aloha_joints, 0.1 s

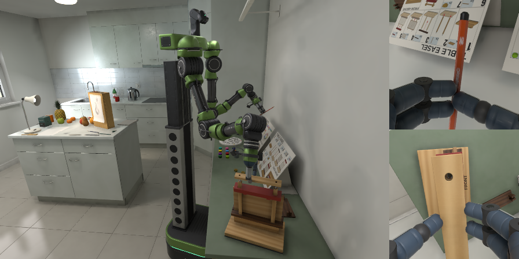R joints 40 27 88 -20 -98 -133, 492 -572 1131, 2 26 -97, 4 97 26, 22, tips 0 -21 145, 12 19 146, -12 19 146. L joints 25 -8 137 0 -95 -99, 467 299 1194, 58 -43 -69, 10 88 -47, 0, tips 0 7 128, 12 -7 130, -12 -7 130. Torso joints 829. Base. Camera 583 -1400 1618, -36 88 -32, 93 37 -3
[0.433, -0.146, 2.398, 0.005, -1.654, -1.724, 0.00, 0.000, 0.007, 0.128, 0.012, -0.007, 0.130, -0.012, -0.007, 0.130, 0.694, 0.473, 1.540, -0.342, -1.717, -2.324, 0.18, 0.000, -0.021, 0.145, 0.012, 0.019, 0.146, -0.012, 0.019, 0.146, 0.829, 0.000, 0.000, 0.000]

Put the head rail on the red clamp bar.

[0.433, -0.146, 2.398, 0.005, -1.654, -1.724, 0.00, 0.000, -0.001, 0.125, 0.012, 0.011, 0.113, -0.012, 0.010, 0.112, 0.691, 0.466, 1.536, -0.342, -1.707, -2.318, 0.06, 0.000, -0.004, 0.140, 0.012, 0.005, 0.141, -0.012, 0.005, 0.141, 0.829, 0.000, 0.000, 0.000]
